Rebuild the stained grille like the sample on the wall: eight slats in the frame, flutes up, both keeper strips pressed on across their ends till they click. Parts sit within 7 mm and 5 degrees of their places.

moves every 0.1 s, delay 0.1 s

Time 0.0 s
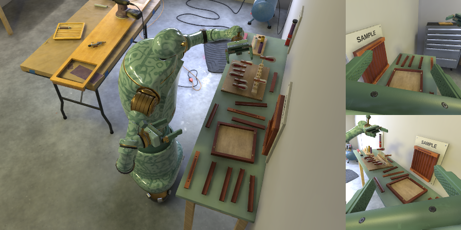C550 R501758451583508555554466423110e442822439 L587756556495507400404527507110e550790658

hold
L499500499
L498502497501501501500
L495506493503502501500
L492510488505503502500
L488515483507505502500
L485519479509506503500
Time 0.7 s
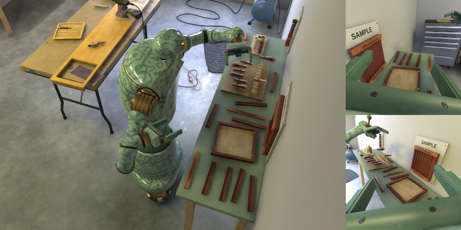C550 R501758451583508555554466423110e442822439 L586759553492511401404525511110e552789656

L482522477510506503500
L479525477512507503500e515493489
L477528478515507502500e517487489
L476531480517507501500e518485488
R499499500 L476534483518506500500e517484487
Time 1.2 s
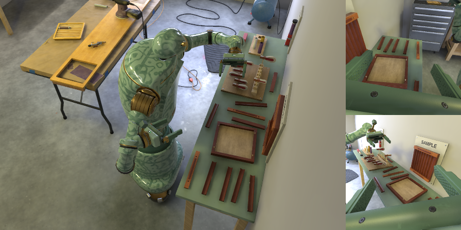C550 R501758451583508555554466423110e442822439 L576772540478531408405515527110e561786650

L478534487518505499500e516482487
L480534493519504498500e515480487
L483535498519503497500e513479489
L487534502519502496500e512479489
L491531506518501496500e510479490
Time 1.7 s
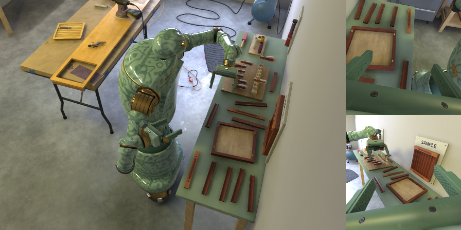C550 R501758450583508555554466423110e442822439 L564791534471561426408505539110e569776643

L494526508515500496500e507480493
L496522509513499495500e506482493
L499518510512499495500e505485494
L500514509509499497500e503488495
L500509506506499498500e502491497
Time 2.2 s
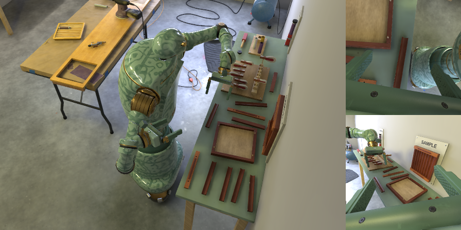C550 R501758450583508555554466423110e442822439 L561806538477581447408500540110e573766639

L500504503e501495498
L500501501501500499500
hold
hold
hold
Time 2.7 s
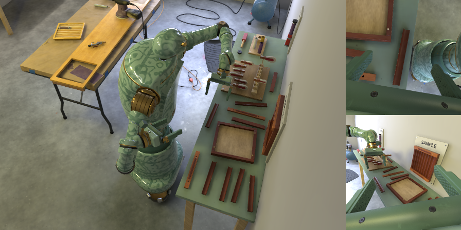C550 R501758450583508555554466423110e442822439 L561808540480585451408500539110e574764638

R500500500
R502499499501498499500
R504498498501497499500
R506497498501496499500e509500496
R508497497502495498500e514501495
R511497496503493497500e515501494
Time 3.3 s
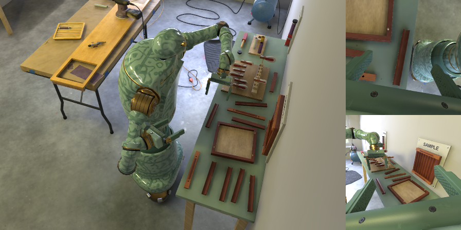C550 R503757450580505560558466426110e444822438 L561808540480585451408500539110e574764638

R514496496503492497500e517499493
R516496496503491498500e519498492
R519496497502490498500e521497491
R523496498502490498500e523496490
R527497499503490499500e525495490
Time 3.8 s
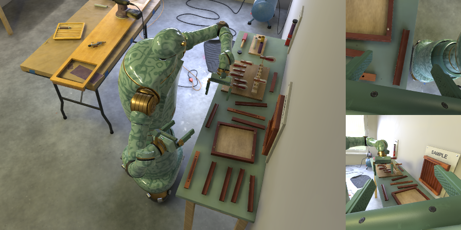C550 R512755448568498573569467435110e454821434 L561808540480585451408500539110e574764638

R530497500503489499500e526494490
R533498502502488500500e527491489
R536500505501488501500e528489489
R539501508500489502500e528487490
R541503511498489503500e528485490
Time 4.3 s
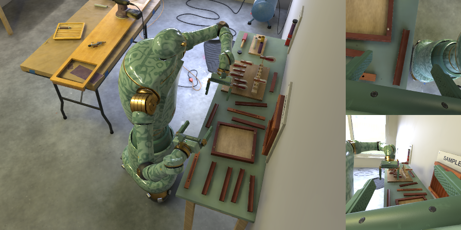C550 R531755449549495587582469452110e469817428 L562808539480585451408500539110e574764638

R541507514497490505500e528483490
R542510516496491506500e527482491
R542513516495492506500e525479491
R541517517494493507500e523477491
R539521516492494508500e522476492
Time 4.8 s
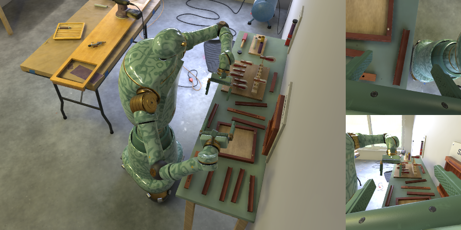C550 R554760457531506595592476471110e485807422 L562808539480585451408500539110e574764638

R537525513490496509500e520475493
R534529509489498509500e517474493
R530532504488499509500e515474493
R527533498487500509500e513474494
R523534491486502509500e511474495
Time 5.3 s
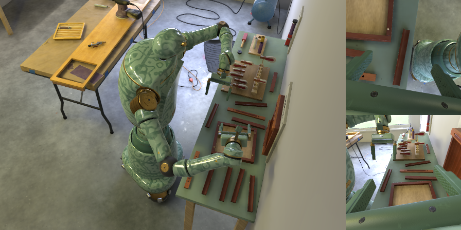C550 R573776463521529593597487482110e496793419 L562808540480585451408500539110e574764638

R519534485486503508500e508474495
R514533479485503507500e506475495
R511532473485504507500e505476496
R507529468486505507500e503476496
R503525465486505507500e501478497
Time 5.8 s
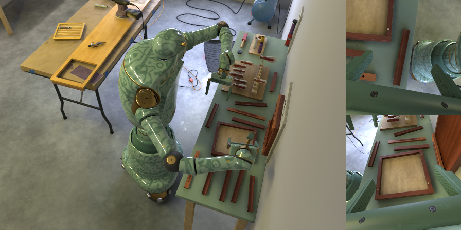C550 R582795452520555581598496479110e501779417 L562808539480585451408500539110e574764638

R500521463486506506500e501480497
R498517462487506505500e499481497
R495514462488505504500e499482497
R494511463489505504500e499486498
R494508467490505504500e499488499
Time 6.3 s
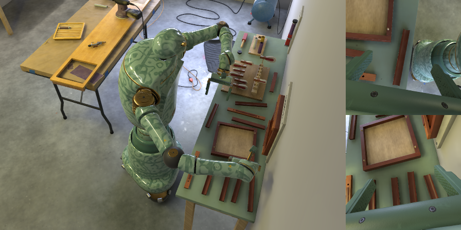C550 R582805431520575563595500470110e501768415 L562808539480585451408500539110e574764638

R493506471491504503500e498489499
R492503474492503503500e499491499
R493502479494503502500e497493499
R495501484496503501500e499494498
R497500490497502501500
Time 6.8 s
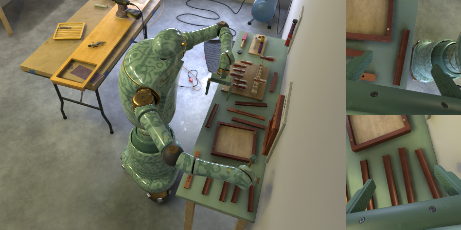C550 R579808416520584550593500463110e500762414 L562808539480585451408500539110e574764638

R498500496
hold
hold
hold
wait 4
R498510496500500500460 L502510505500500500460
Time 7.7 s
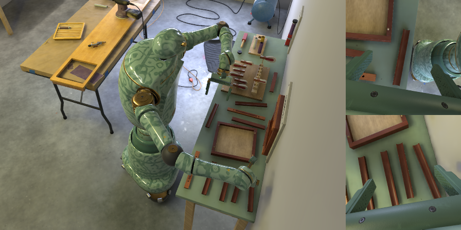C550 R578808415520585549592500462110e499761414 L562808539480585451408500539110e574764638

R497522492500500500460 L504522510500500500460
R496531489500500500460 L506531514500499500460
R495535487500500500460 L507534515500499500460
R496530489500499500465 L506529513500500500465
R497522492 L504521510500500500500
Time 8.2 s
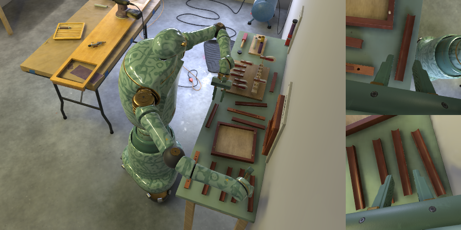C550 R576823410520585549593500462031e501767415 L564823546480585451408500538030e570769644

R498512495 L502511506
L500503502
hold
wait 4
L500499500
hold
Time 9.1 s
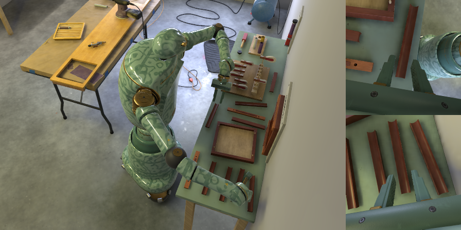C550 R576827408520585549593500463031e503770416 L565827548480585451407500538030e568772646

hold
L499499500
hold
L499505501502500499500
L497514503505500498500
L496520503506500498500
L497522501504500498500
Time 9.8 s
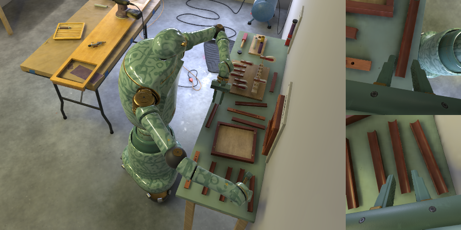C550 R576827408520585549593500463031e503770416 L565831548481587455408500538030e569772644

L498519500502500498500
L498515499501500499500
L498510499
L499504500
hold
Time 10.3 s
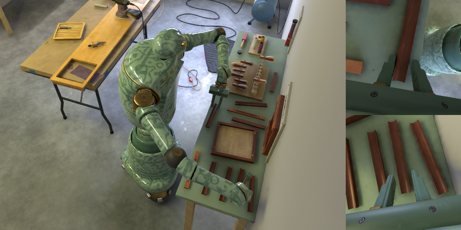C550 R576827408520585549593500463031e503770416 L564839548483589458407500538030e571776642

L500499501500500500482
hold
hold
hold
L499497500
L500484499500499500500
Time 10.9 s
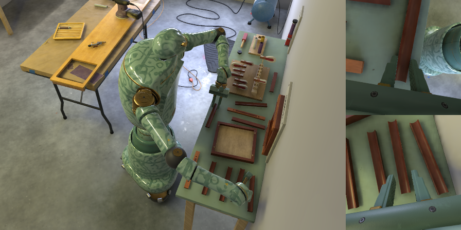C550 R576827408520585549593500463031e503770416 L564839548483589458407500538022e570776642

L500471498500498500500
L500468494501492500500e504484497
L501472489501486501500
L501483485500484501500
L501493484500483500500
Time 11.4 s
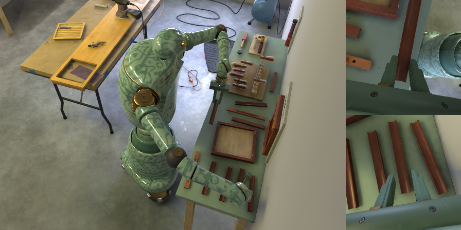C550 R576827408520585549593500463031e503770416 L564826545488589457403499526022e572770641

L502497485501482500500
L502497485501482501500
L501497485500482501500
L501498485500482500500
L501498485501482500500
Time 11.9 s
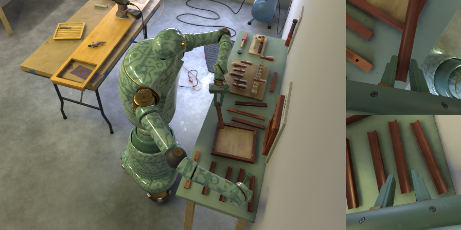C550 R576827408520585549593500463031e503770416 L566824537501590457400498492022e577771631

L501498485501483500500
L501497486501483500500
L501497486500482501500e507497474
L501498486500482501500
L501498486501482500500
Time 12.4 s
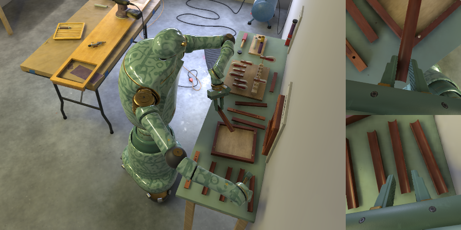C550 R576827408520585549593500463031e503770416 L567823528515591461409498459022e582772618

L501498487501482500500
L501498487501482500500
L500497487501483501500
L500497486501483501500
L501498486501482500500e501491471
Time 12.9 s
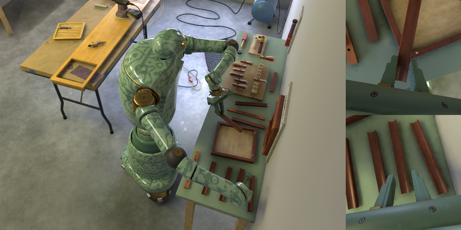C550 R576827408520585549593500463031e503770416 L568822521526592470428498430022e584771602

L500498487501482500500e500485472
L500497487501483500500e498483472
L500498488501483500500e496485472
L500498487500482500500e495489473
L500500488500483501500e495491476
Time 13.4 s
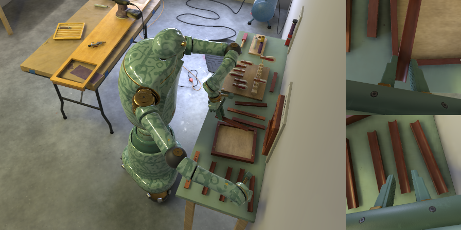C550 R576827408520585549593500463031e503770416 L568821513534592483456500410022e584764586

L500509491501488501500e496496482
L500516496500494500500e497505489
L499512499
L499504500500499500500
hold
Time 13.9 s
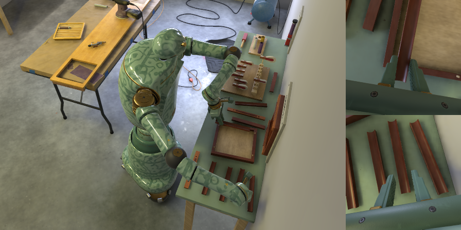C550 R576827408520585549593500463031e503770416 L568826509536593490474500403022e582763577

hold
L511505502
R499501501499500500500 L521512503501500500500
R498509501497500501500 L518515502
R495518500494500502500 L510514501501500500500
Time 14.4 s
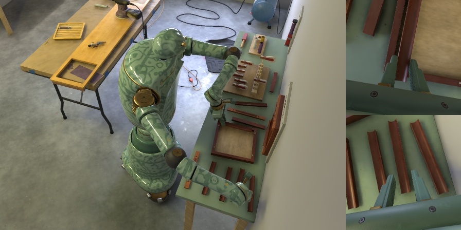C550 R576828408520585549593500463031e502770416 L573829510536593491475501403022e582765579

R495521500495500502500 L504510501500501499500
R497520501497500502500 L502506502499501498500e500498501
R499517502498500501500 L500505503499500497500e499494497
R499513502 L499505502499500497500e499495496
R500506501
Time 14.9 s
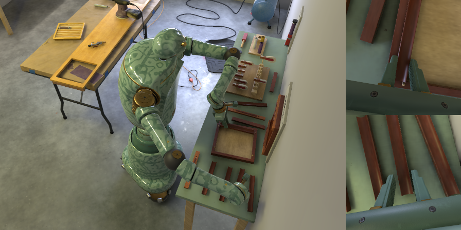C550 R575838408517589543593500463031e501774416 L576835510538592491474501403022e582766580

L500500500500500499500
R500500500
R499500500500500500482 L499499500500500500510
L499499500500500500505
hold
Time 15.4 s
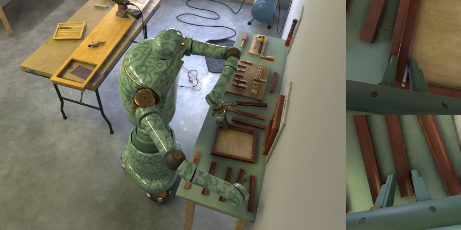C550 R575840409517589543593500463023e502775416 L576835510540591491474501403033e582765579

hold
R500496500 L500497501
R500484501499501500500 L502484502
R499471504499502500500 L506470503500500499503
R497467513500507500500 L518466508499502497500
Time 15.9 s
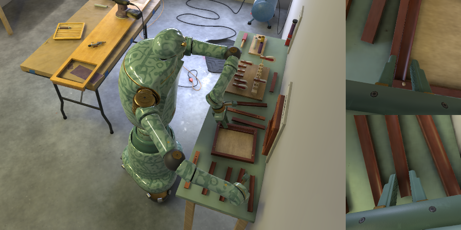C550 R575836409517589541592500462023e499771414 L577831511540591491474501403028e583761580

R496471522501513501500 L533471514498504496500
R496482527500517501500 L544481518497505495500
R496492530500518501500 L549491519497505494500
R495497531500518501500 L550502515498505494500
R495498530500518500500 L548511509498504495500
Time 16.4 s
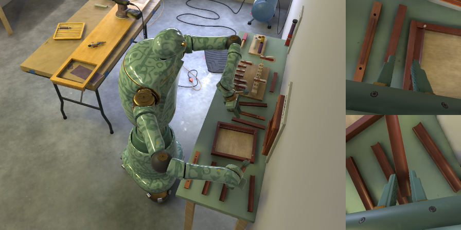C550 R573825420525590535580501441023e487768410 L595820518546587484468500405030e584757596

R495498529501518500500 L537517502499502497500
R494497529501518501500 L524518497
R494497529500518501500 L511511496
R495497530500518501500 L503504498
R494498530500518501500
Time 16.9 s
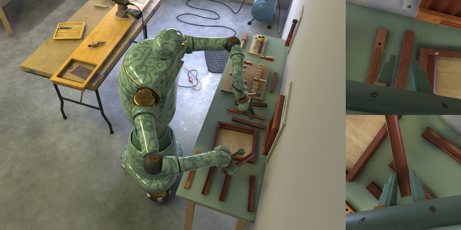C550 R569824436535591524555501417023e480768408 L613827520549585481464500407030e585763600

R494498530500518501500
R494498529500518501500
R494497529500518501500e514496503 L499499500
R494497529500518501500
R494497530500519501500
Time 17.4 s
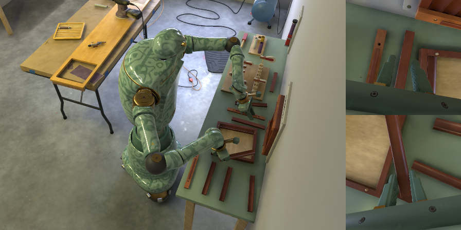C550 R566823453539592511524501403023e483768409 L613827520549585481464500407030e585763600

R494497530500518501500
R494497529500518501500
R493497529500518501500
R493500528500517501500
R495509521500512501500
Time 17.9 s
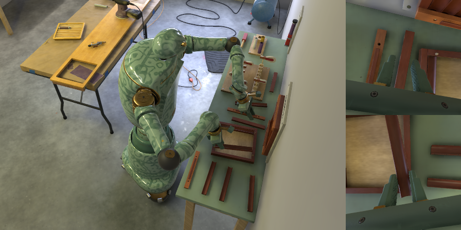C550 R562822469538592496489501401023e497767413 L613827520549585481464500407030e585763600

R497517512500507501500
R498513504
R499504501
R499500500500500500500
hold
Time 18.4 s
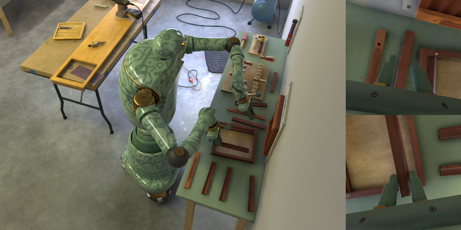C550 R560827475536593492476500403023e504770417 L613827520549585481464500407030e585763600

hold
hold
R505505494499501500500
R510511488 L499501500
R509514490 L495510499501500503500
R505513495 L490518499502500506500
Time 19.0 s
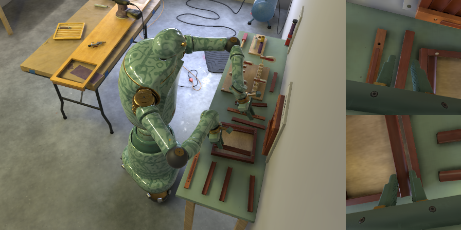C550 R563830472535593490475499403023e504771417 L613828520549585481464500407030e585763600

R502509497500500499500 L491521499502499505500
R501505497499500498500 L495521499501499503500
R499505498499500497500 L498517499501500502500
R499505500499500496500 L500513499
L500507499
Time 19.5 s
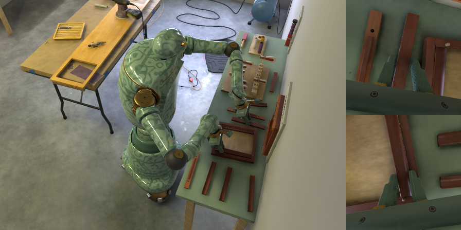C550 R564835470539592490475500403023e503774417 L610839519542589484465500406030e584769597

hold
hold
R500500500500500500510 L500499501500500500482
R500500500500500500505
hold
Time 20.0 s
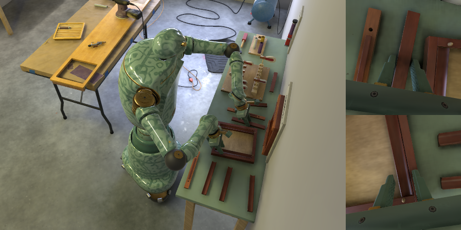C550 R564836470540591489475500403033e502775417 L610840519542589484465500406022e584771596

L499499500
R499497500 L498497500
R499484500 L493484502
R500471501502501499508 L488471504498499501500
R501465503507503499500 L485464504494498504500
